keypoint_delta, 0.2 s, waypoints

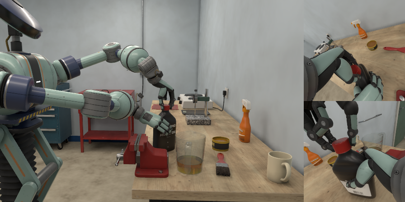R 70 325 1156, 61 65 45, 59 0 -81, 49, tips 15 7 125, 21 71 125, 4 72 125, -12 72 121. L 67 219 1154, 0 100 0, -76 0 -66, 30, tips 17 -24 124, 24 -67 125, 6 -70 125, -10 -40 60. Camera 439, 0 16 99, 100 0 0

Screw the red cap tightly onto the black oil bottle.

R502503499507502489491502512t499542490i499479494m501487496r500494499 L499503498502500526496500471t502463485i496521493m500520492r500499497
